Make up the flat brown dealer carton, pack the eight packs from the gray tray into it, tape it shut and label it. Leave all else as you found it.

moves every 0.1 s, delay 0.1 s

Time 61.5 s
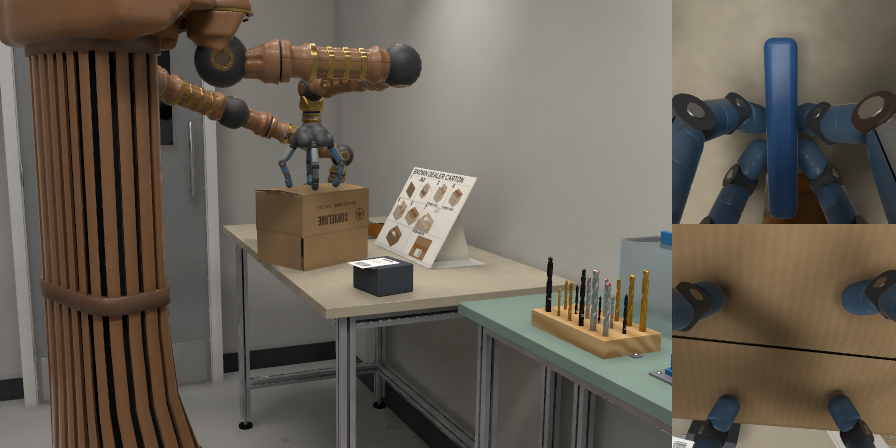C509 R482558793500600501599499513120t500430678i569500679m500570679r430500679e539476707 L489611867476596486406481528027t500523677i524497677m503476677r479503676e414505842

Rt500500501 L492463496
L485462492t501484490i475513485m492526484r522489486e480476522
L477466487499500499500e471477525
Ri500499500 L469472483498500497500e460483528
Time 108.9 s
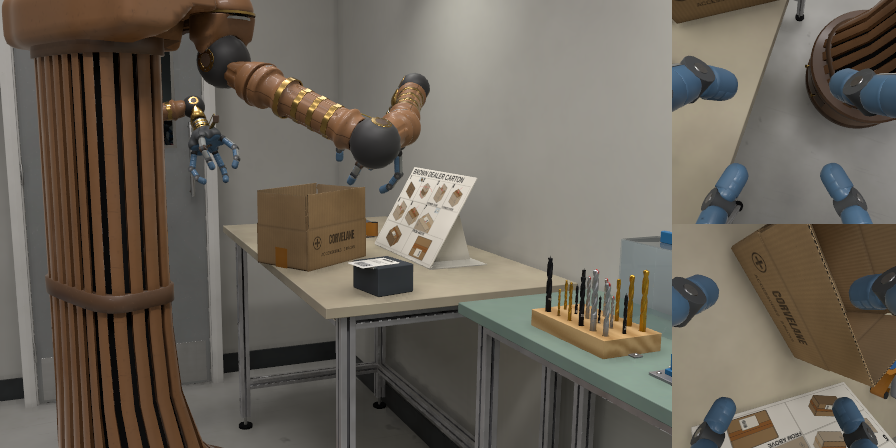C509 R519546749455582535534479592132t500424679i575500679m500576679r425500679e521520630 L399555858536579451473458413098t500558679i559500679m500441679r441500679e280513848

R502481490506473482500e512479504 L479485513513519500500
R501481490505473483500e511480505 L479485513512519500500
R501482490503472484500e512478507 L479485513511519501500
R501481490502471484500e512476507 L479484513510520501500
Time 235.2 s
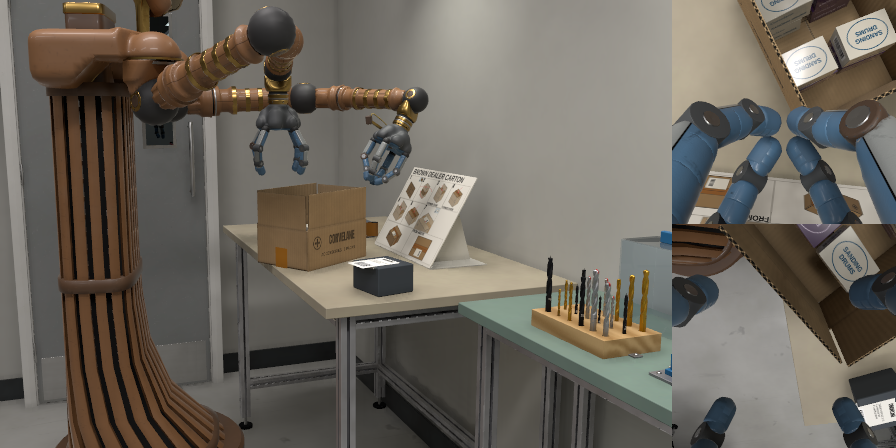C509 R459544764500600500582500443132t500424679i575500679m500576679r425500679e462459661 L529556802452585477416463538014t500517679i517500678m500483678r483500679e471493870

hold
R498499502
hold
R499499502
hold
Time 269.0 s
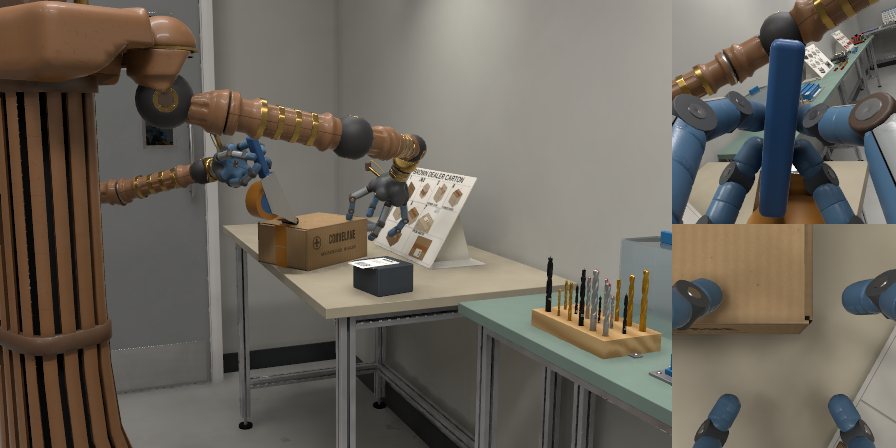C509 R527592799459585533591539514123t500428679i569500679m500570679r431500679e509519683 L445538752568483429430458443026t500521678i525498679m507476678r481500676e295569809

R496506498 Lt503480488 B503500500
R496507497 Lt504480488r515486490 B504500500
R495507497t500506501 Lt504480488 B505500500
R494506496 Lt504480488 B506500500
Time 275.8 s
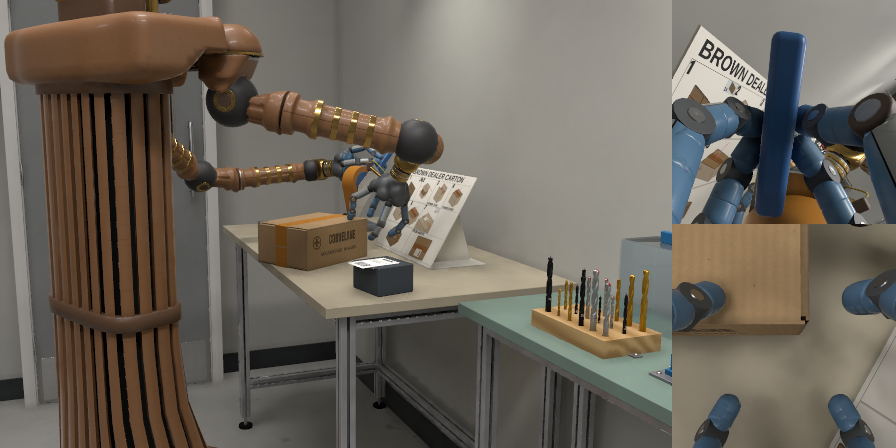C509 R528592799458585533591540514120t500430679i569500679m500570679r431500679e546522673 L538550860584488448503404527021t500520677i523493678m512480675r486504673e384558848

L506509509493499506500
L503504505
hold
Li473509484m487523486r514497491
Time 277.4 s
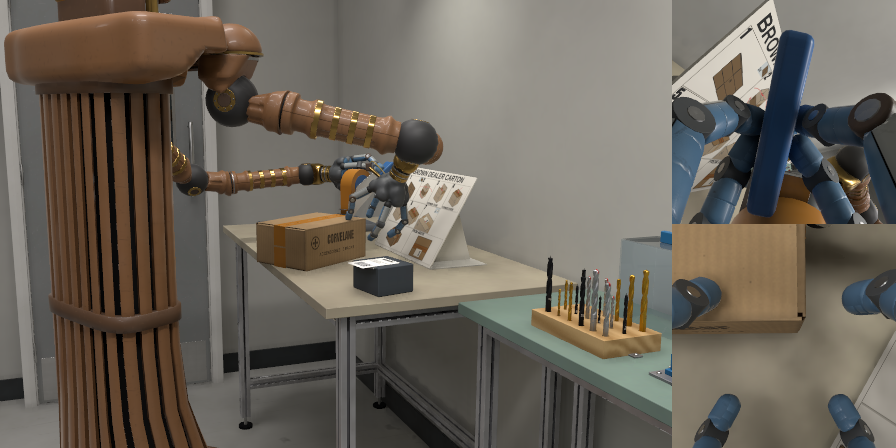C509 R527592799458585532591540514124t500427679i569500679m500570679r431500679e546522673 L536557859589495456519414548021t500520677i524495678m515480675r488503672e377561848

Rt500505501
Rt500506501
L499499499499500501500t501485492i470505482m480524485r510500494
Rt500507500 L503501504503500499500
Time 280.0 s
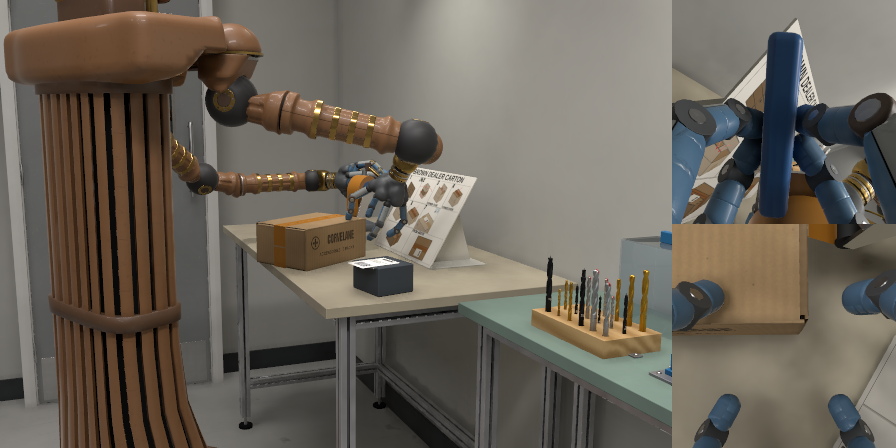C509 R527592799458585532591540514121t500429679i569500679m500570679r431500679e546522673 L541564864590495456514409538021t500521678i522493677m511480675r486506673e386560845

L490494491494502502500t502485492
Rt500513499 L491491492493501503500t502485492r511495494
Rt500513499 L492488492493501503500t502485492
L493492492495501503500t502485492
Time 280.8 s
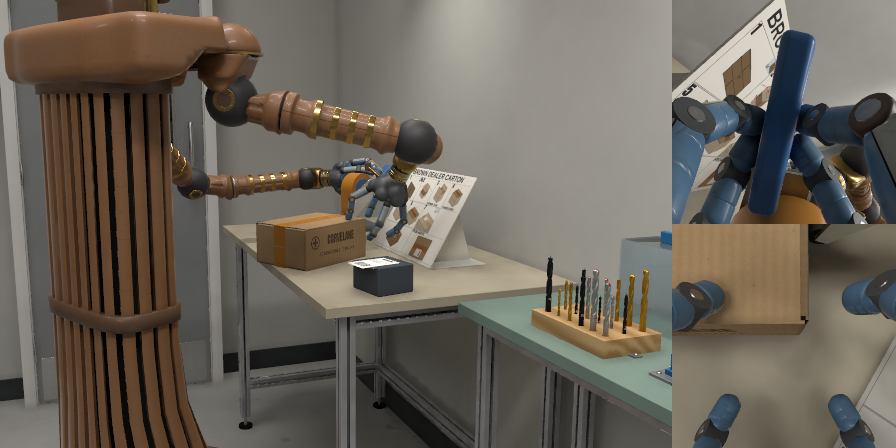C509 R526592799457585532590540514121t500430679i569500679m500570679r431500679e546522673 L536561859589494455518414547021t500521678i524494678m514480675r487504673e379564846

L498509497t502485492e505499500
L495504493500501500500t502485492m478525483r508498495e500501500
L490493486504501496500t502486492e493506498
Rt500515499 L486485482508501493500t503486492i469504480e488509497
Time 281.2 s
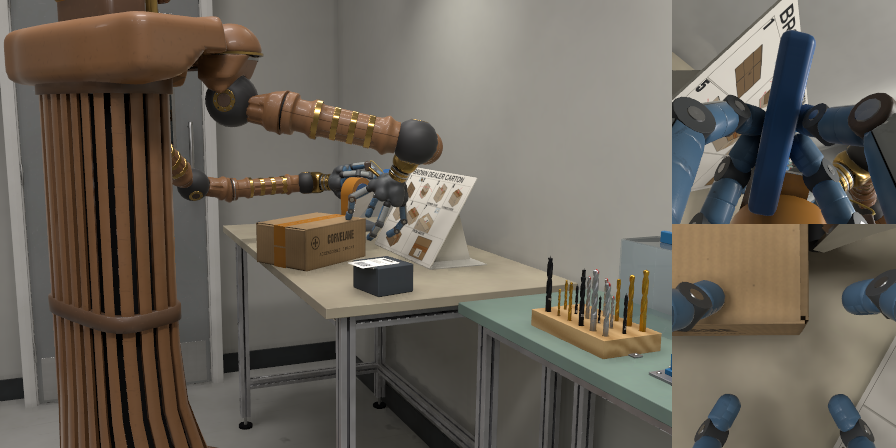C509 R526592799457584532590540514121t500430679i569500679m500570679r431500679e546522673 L535564859589493455517413546021t500521678i524494678m514480675r487504673e379565845

L484483481509501492500t503486492m477526483r508499496e487510497
L484484481509501493500t503486493m476526483r507499496
L484483481509501493500t503486493
L485483481509502492500t503486493i469503480
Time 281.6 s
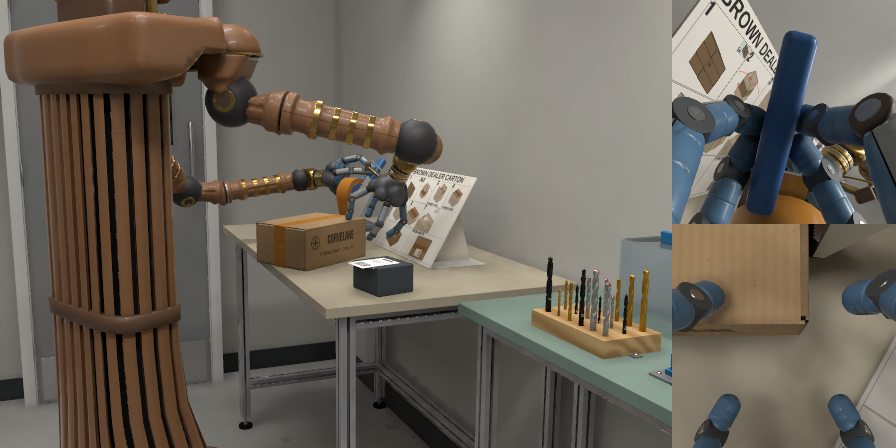C509 R526592799457584532590540514120t500430679i569500679m500570679r431500679e546522673 L530557852588489453504405531021t500521677i524494678m515480675r488504673e372570843

L485483482509502492500t503486493m475526482r507500496
L488487486506501495500t503486493
L493493493t503487493
L498497497498501501500t503487493m474527482
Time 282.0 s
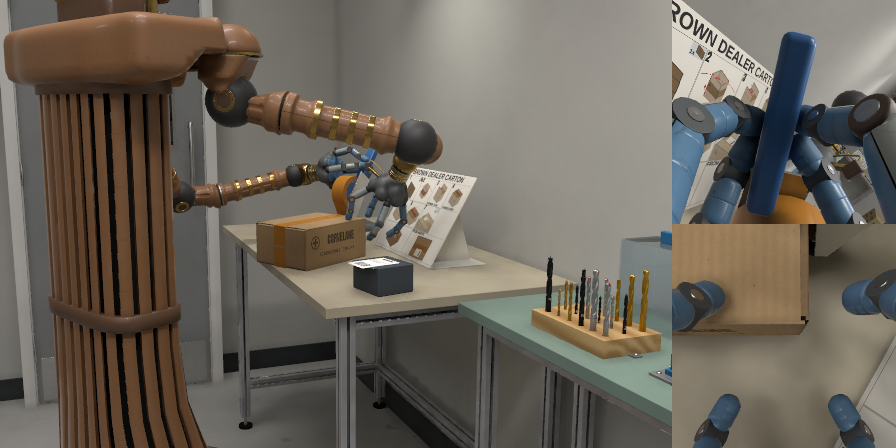C509 R526592799457585532590540514120t500430679i569500679m500570679r431500679e546522673 L524550845586485451491401515021t500520678i524494678m515479675r488504673e367575840

L499499499t503487493
Rt500515499 Lt503487493
Rt500510500i494500500m500494500r506500500 L503497505498501502500t503487493r506500497
Rt500513500i489500500m500489500r511500500 L510494515500500501500t503487493i468503480
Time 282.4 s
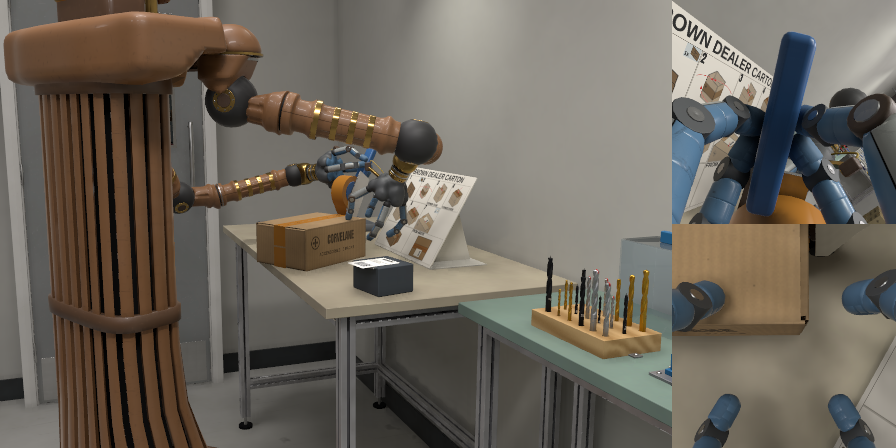C509 R526592799457585532590540514120t500430679i569500679m500570679r431500679e546522673 L524550845586485451490401514021t500520678i524494678m515479675r488504673e367575840

R499504499500501494500i488500500m500488500r512500500 L511494520504499498500t504486492i468503479
R499497498t500512500i488500500m500488500r512500500 L506498519510498494500t504486492r508498495e515489505
R500489494500503494500i488500500m500488500r512500500 L497502515516497491500t504486492i472505481e507496501
R502480489500505494500t500512499i488500500m500488500r512500500 L489505511521496488500t503486492i474507483m484526482r511494494e500503496
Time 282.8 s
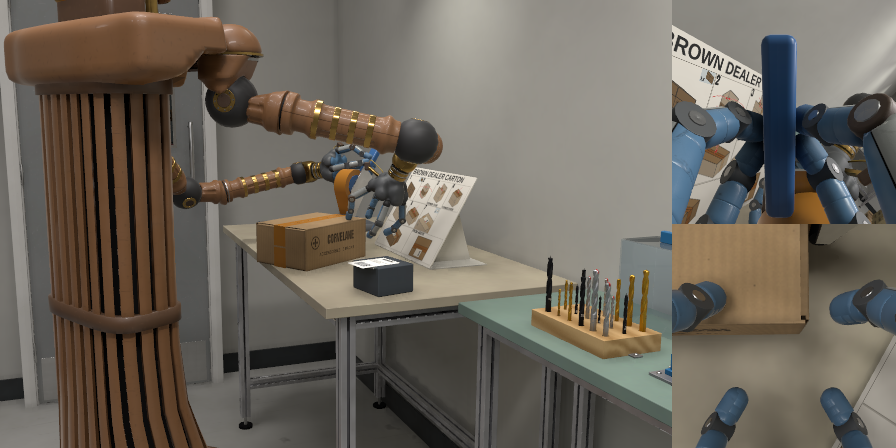C509 R527591799459585533591539514105t500433680i557500679m500558679r443500679e546521672 L528549852585485450484401504022t500521678i519491676m506480676r485508674e373571842

R502472483501507495500t500512500i488500500m500488500r512500500 L483508507525495486500t503485491i478509485m488525482r514491492e496507494
R505469477501509496500t500512500i488500500m500488500r513500500 L481509506528496486500t503485492i480510487m492525484r515488492e494507495
R507470472501511496500t500512500i488500500m500488500r513500500 L482509505528497489500t503485492i481511488r515486492e495502500
R509472469501513496500t500513500i488500500m500488500r513500500 L484509505528499492500t503484491i481512487m493524484e495496506
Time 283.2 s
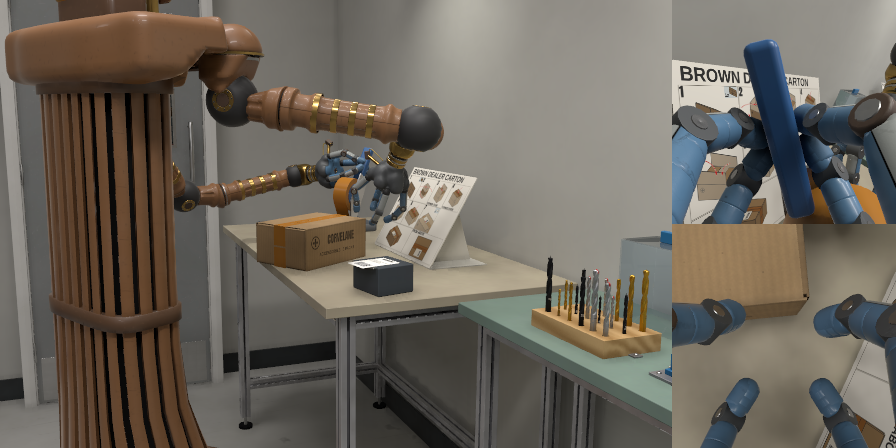C509 R529581792468587537594533504073t500450679i542500679m500543679r458500679e546513662 L522553856585486450465413465021t500521678i515489674m501481675r483511675e371574840

R510474466502514497500t500513500i488500500m500487500r513500500 L485509505528502496500t502484491r515485491e496488512
R510475466502515497500t500513500i493500500m500489500r506500500 L488509504528504501500t502484492i481513488m495525484r516484491e497481518
R510474466502515497500t500513500i494500500m500494500r506500500 L489507504528506504500t502484492i481514488e498475522
R510474467503514497500t500504498i494500497m500494497r507500497 L490507503527508505500t502484491i482515488m496525484r516483490e501471523
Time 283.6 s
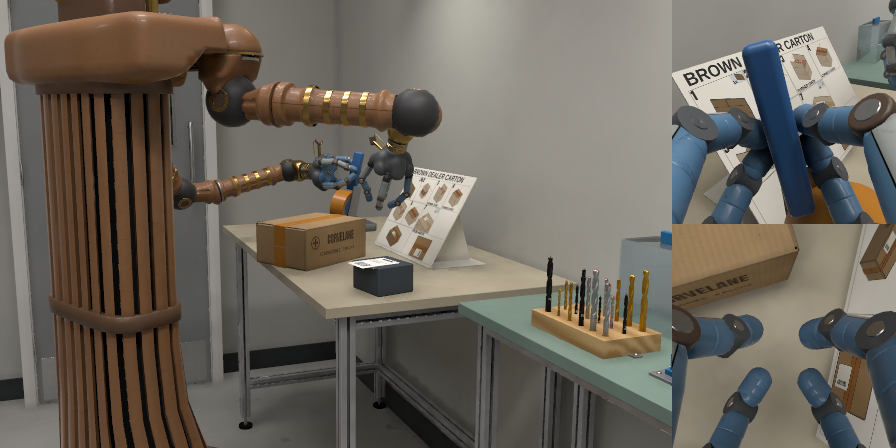C509 R535569778482588545595527484042t500467679i529500679m500528679r472500680e541503642 L516558858584503446458439433021t500521678i515489674m501481675r483511675e367571844

R510475466504514497500t500510494i481500491m500482491r518500491 L491507503527509506500t502484491i482516488m497525484r517482490e503468523
R510475466504514498500t500503499i497500499m500497499r503500498 L492507503527510507500t501484491i482517488m497525483r517481489e506466522
R511475467504514498500t500509498i492500497m500491496r508500496 L492507502526512507500t501484491i482518488m498526482r517480489e509464521
R511476467504514498500t500513495i486500492m500486492r515500492 L492508502526514506500e511465518
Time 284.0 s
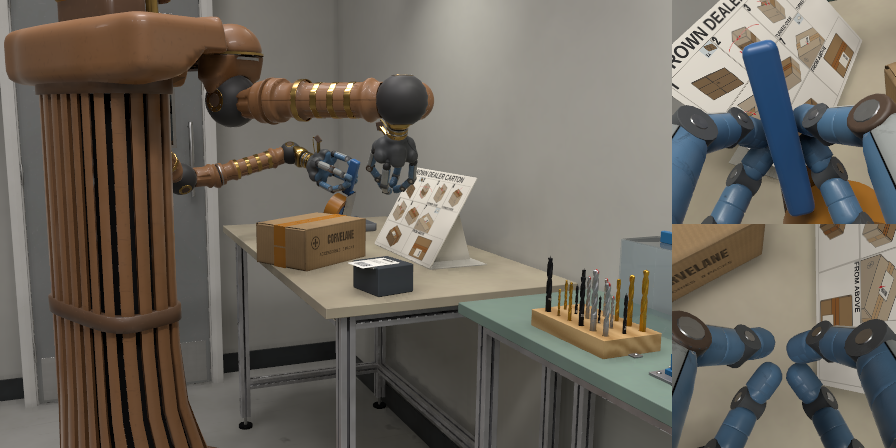C509 R540558763497585552590525465019t500478676i516500674m500516674r484500674e532497622 L512563859575532443452467419021t500521678i516489674m502481675r483510675e367559853

R513477467505514498500t500514493i482500489m500482489r518500489 L492508503525515506500t501484491i482519488m499526482r517479489e514465516
R515477467505514498500t500491505i512500507m500513507r487500507 L492507502524516507500e517464514
R517479467505513498500t500489506i514501508 L493507502523518507500i482521489m500526482r517478489e520464510
R519481468506513498500 L493507502522519507500e522465507
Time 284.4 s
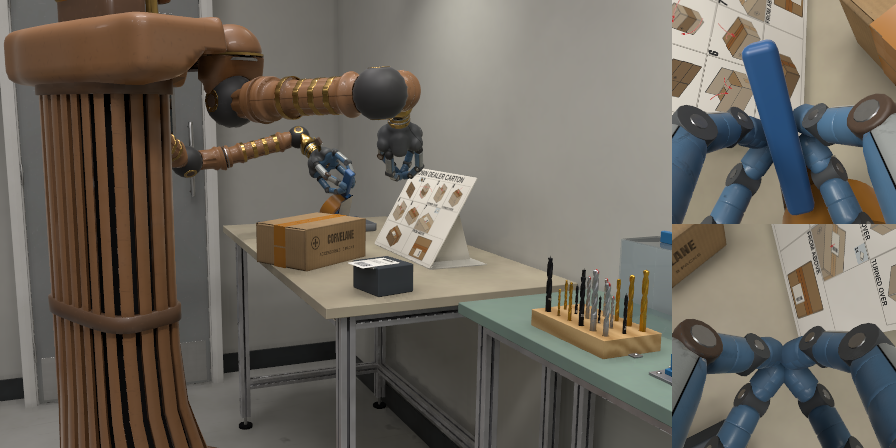C509 R547547749512581557581525447008t500485674i512499673m500512673r489499672e519494606 L509568860559559445435493424021t500521678i516489674m502481675r483510675e372545860

R518485473506512499500 L494507502519517507500i483522489m501526482r518477488e520469505
R513489481505508499500 L495504501514513506500i483523489m501525483r518476488
R509492486503506499500r499500500 L496502501510510504500i483524489m501526483
R508493488503506499500 L496502501509508503500
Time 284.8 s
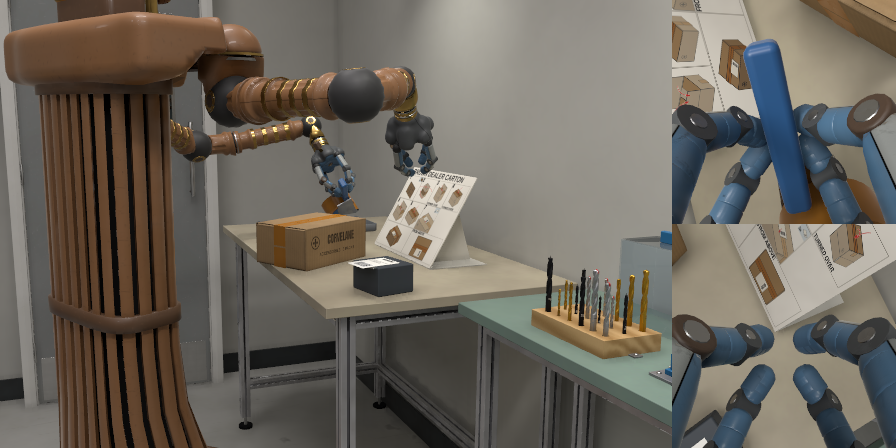C509 R556541737523576561572529437029t500476679i524500679m500524679r476500679e508496595 L506572861540577451419505442020t500521678i517490675m504481675r483509675e380533863

R508492488503505499500e493524495 L496503501509508503500
R507492487503505499500e496553501 L496502500508509504500
R508493487503505499500e498566507 L496501500508509504500t499485491i481524488m500526482r519478486
R508494487503505499500e498558511 L497502500508509503500
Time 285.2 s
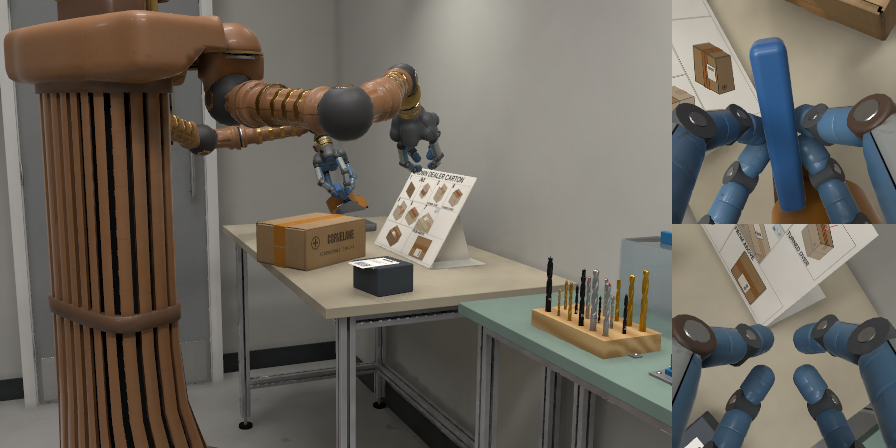C509 R560537732529573562567531433029t500475679i524500679m500524679r475500679e503508592 L505574862530584455411507454020t500521678i518491675m506481675r483508675e384527863

R508493488503505499500e498545512 L497501501507509503500
R507493489503505499500e498538512 L496502501507509503500
R509491485503507499500e497540513 L495503501509511504500t499485491r520479485
R515488478505509499500e494546517 L494505500511516507500t499485491
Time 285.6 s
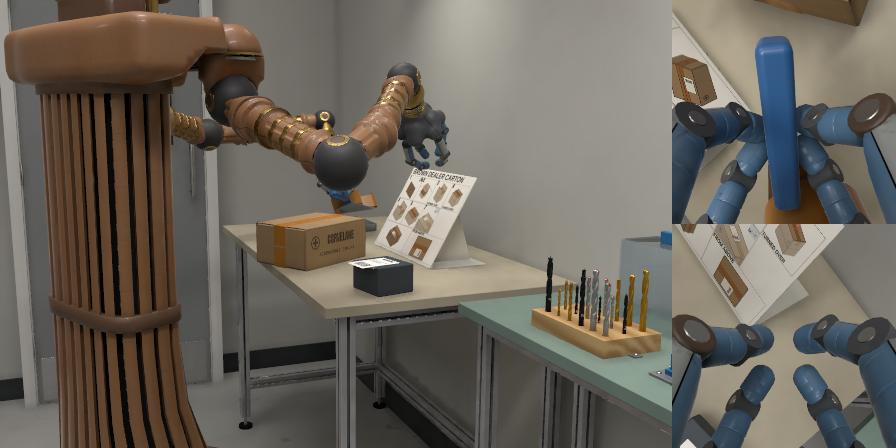C509 R565535726534569564562534429029t500475679i524500679m500524679r475500679e501530596 L504576862519589460405506468020t500521678i519491675m508481675r483507675e389523862

R518487474507511499500e491551520 L493508500512521509500t499485491r520480485
R516491476509512499500e488551523 L492509501512522509500t499485492
R511498482509512498500e486552526 L489512503511521509500t499485492
R503506490509512498500e483555531 L484516504509517508500t499485492
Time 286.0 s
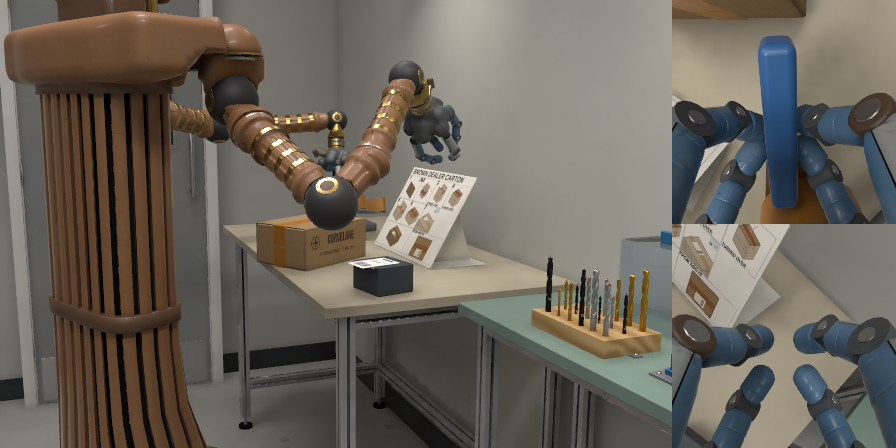C509 R572530716545562565551542425029t500475679i524500679m500524679r475500679e496552603 L500581863498596471400497497020t500521678i520492676m509481675r484506675e399517858

R496513496509511499500e479557537 L481520505507512506500t498485491m495525483
R492516502508509499500e477554542 L482521505505507503500t498485491r520482485
R490519506506507498500e475550544 L485521504503504501500t498485492r520483485
R488520508506507499500e473547547 L487521503502503500500t498485492
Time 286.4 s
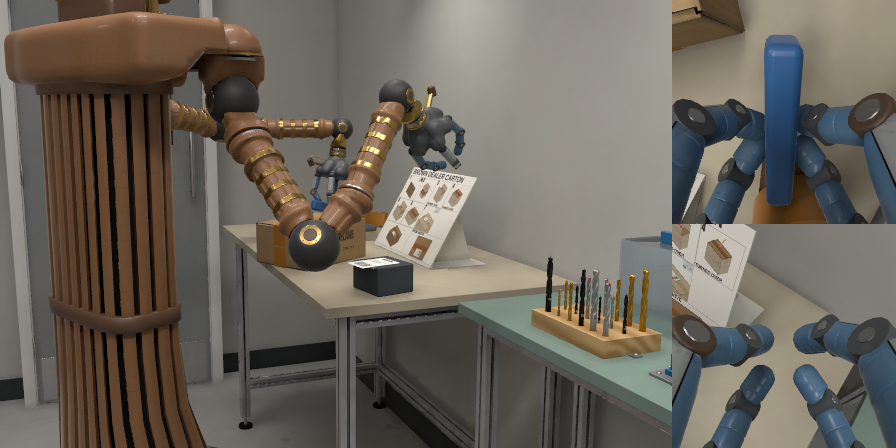C509 R573535713556552565540551424029t500475679i524500679m500524679r475500679e486576618 L493590865484597482402487516020t500521678i521493676m511481674r484504675e401517857

R488520508506506499500e471543550 L489519502t498485492
R489519507505505499500e470538552 L492517502t498485492m493525484
R489519507505505500500e469533554 L493516501t498485492
R489519507505505500500e467529557 L493515501t498484491m492524484r520484485
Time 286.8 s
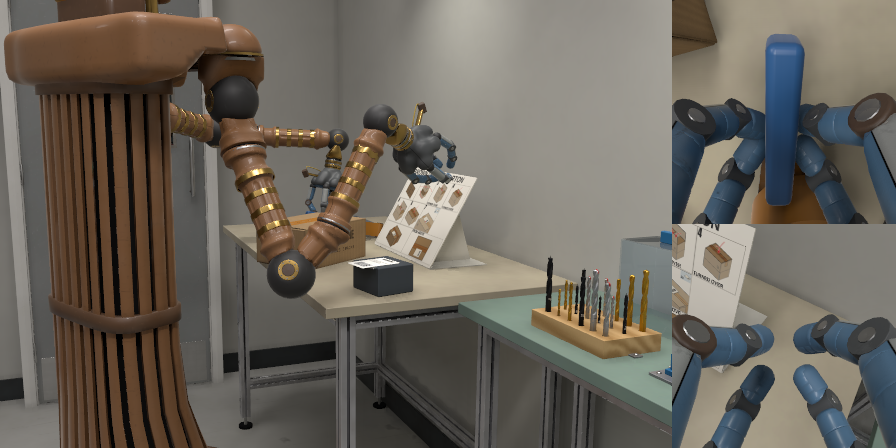C509 R569544716562545564534558426029t500475679i524500679m500524679r475500679e472596640 L489599867483597483403486518020t500521678i521493676m511482674r484504675e399522858

R489519507504505499500e466524558 L495514501502500499500t498484491m492523485
R489519508503504499500e465519558 L497512500502500499500t498483490
R489519508503504500500e465514559 L498511500t498483491m490522486
R488520508503503500500 L498511500t499488494i482509491m495516491r514489491
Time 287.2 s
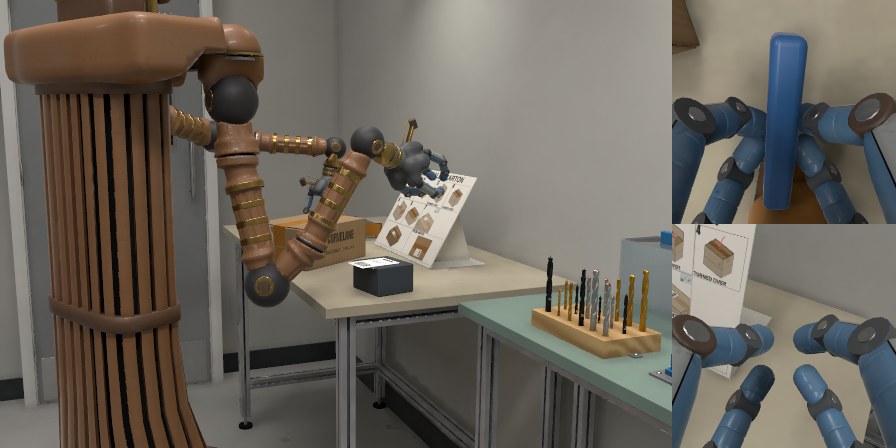C509 R565552719567540563530563428029t500475679i524500679m500524679r475500679e456607667 L487606867484597484403487518020t500522678i522494677m512483674r485505674e396526858

R487524509502502500500e460504556 L498510500t500496498i495504498m498505498r504496498
R486527510501502500500e458500548 L499508500t500501500i500500499m499499501r499500501
R488522509e467499531 L499505499t500501500i500500499m499499500r498500501
R494510503e486499511 Lt500502499i500500499m498498499r497499500
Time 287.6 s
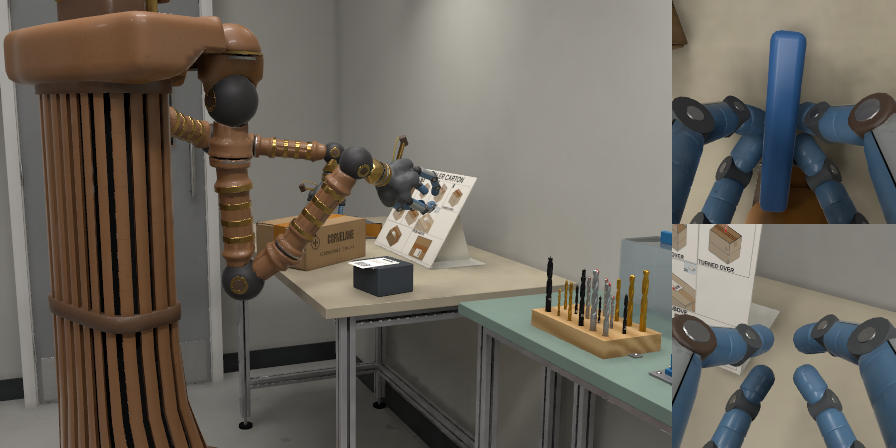C509 R560563724569537562528565430029t500475679i524500679m500524679r475500679e438609692 L487611867484598485402487518022t500523679i524494678m514481674r485506674e397528857

Re499500500 Lt500502499i500501499m498498499r496499500
Lt500507500i505502500m496493501r491498502
Lt500510500i510505501m495486503r487497503
Lt500509500i509505501m489487504r488496503
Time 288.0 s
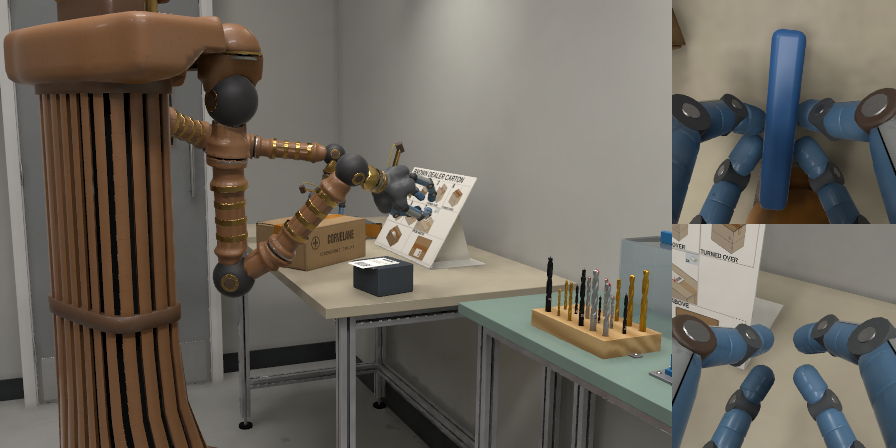C509 R558566725569538562527565429029t500475679i524500679m500524679r475500679e434609695 L487611867484597485403487518030t500527679i526494677m512478674r480505674e397528857

Lt500503500i504503501m491493503r492497503
R499499499501500500500 Li500502501m494499502r495498502
R500499499
Lm498501500
